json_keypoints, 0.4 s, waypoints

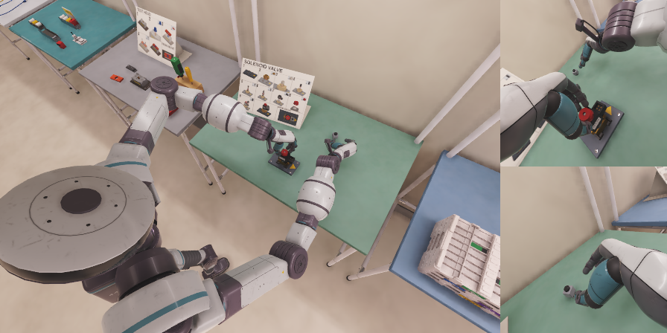R 976 142 927, 40 71 -58, 87 -49 0, 28, tips 21 25 153, 22 91 155, 9 54 93. L 683 228 973, -1 -1 -100, -100 8 1, 35, tips 21 -30 153, 34 -86 154, 9 -86 155. Base. Camera 298 -295 1996, 17 46 -87, 87 -49 -9
{"right": {"points": [928.0, 57.0, 996.7, 954.8, 153.9, 926.9, 996.3, 130.8, 927.0], "thumb": [20.9, 24.6, 152.9], "index": [22.0, 90.8, 154.7], "middle": [8.9, 54.3, 92.7]}, "left": {"points": [685.1, 228.5, 1092.7, 656.0, 230.0, 973.1, 710.7, 225.6, 972.3], "thumb": [21.4, -30.4, 153.3], "index": [34.0, -86.0, 154.2], "middle": [9.3, -85.5, 154.7]}, "base": [0.0, 0.0, 0.000]}

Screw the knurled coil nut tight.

{"right": {"points": [928.3, 56.6, 996.4, 955.1, 153.5, 926.7, 996.7, 130.4, 926.8], "thumb": [21.0, 24.4, 152.9], "index": [21.4, 90.7, 154.6], "middle": [8.9, 54.3, 92.8]}, "left": {"points": [685.2, 226.4, 1093.4, 665.9, 211.5, 973.4, 704.0, 241.5, 973.4], "thumb": [21.5, -34.7, 153.2], "index": [33.8, -81.6, 154.8], "middle": [9.3, -81.5, 154.6]}, "base": [-0.1, 0.0, 0.000]}
